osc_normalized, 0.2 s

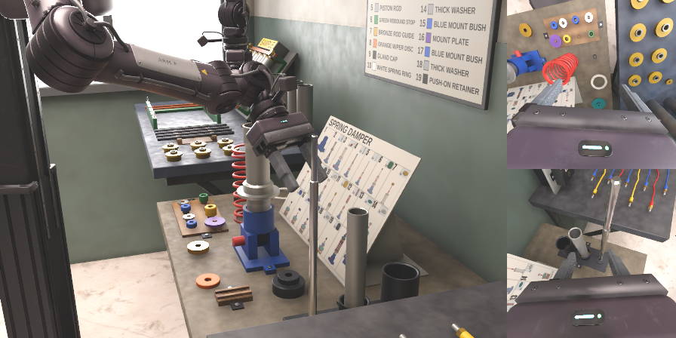R 514 -277 270, 43 -54 -72, -78 -63 0, 60. L 382 288 321, 0 0 -100, 0 100 0, 110. Base. Camera 424 -1138 575, 0 95 -31, 100 -1 -3

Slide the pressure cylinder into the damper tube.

[0.219, -0.041, 0.091, -0.025, -0.008, -0.230, -0.09, 0.001, 0.002, -0.001, 0.000, 0.000, 0.000, -1.00, 0.000, 0.000, 0.000]
